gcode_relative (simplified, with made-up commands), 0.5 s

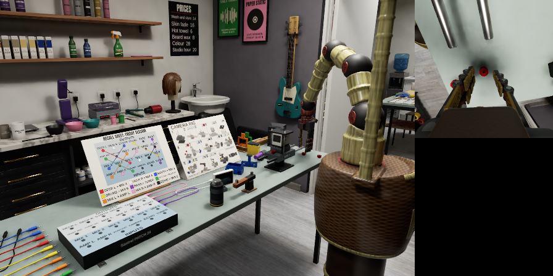R 455 -450 50, 0 0 -100, 96 -29 0, 46. Base. Camera -240 1340 629, 61 -74 -27, -77 -64 -1

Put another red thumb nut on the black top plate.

G91 G1 X-0.2 Y0.2 Z-20.8 A0.0 B0.0 C0.2 S46.1
